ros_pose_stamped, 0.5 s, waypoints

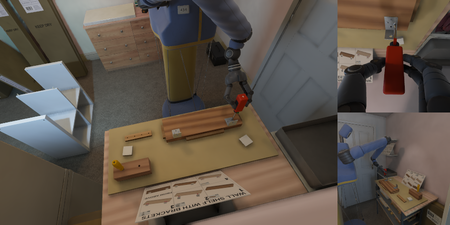R 696 104 219, 71 0 -71, 3 100 2, 35, tips 0 -29 175, 15 29 177, -15 30 177. Camera 1126 -333 914, -57 7 -82, 22 97 -7
pose: {position: {x: 0.6960, y: 0.1037, z: 0.2186}, orientation: {x: 0.017, y: 0.923, z: 0.005, w: 0.384}}
gripper: {position: 0.0354}
thumb: {thumb_x: 0.0000, thumb_y: -0.0285, thumb_z: 0.1752}
index: {index_x: 0.0152, index_y: 0.0293, index_z: 0.1773}
middle: {middle_x: -0.0152, middle_y: 0.0296, middle_z: 0.1773}

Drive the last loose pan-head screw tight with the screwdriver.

pose: {position: {x: 0.6962, y: 0.1033, z: 0.2089}, orientation: {x: 0.017, y: 0.924, z: 0.004, w: 0.381}}
gripper: {position: 0.0206}
thumb: {thumb_x: 0.0000, thumb_y: -0.0010, thumb_z: 0.1645}
index: {index_x: 0.0152, index_y: 0.0063, index_z: 0.1695}
middle: {middle_x: -0.0152, middle_y: 0.0070, middle_z: 0.1703}
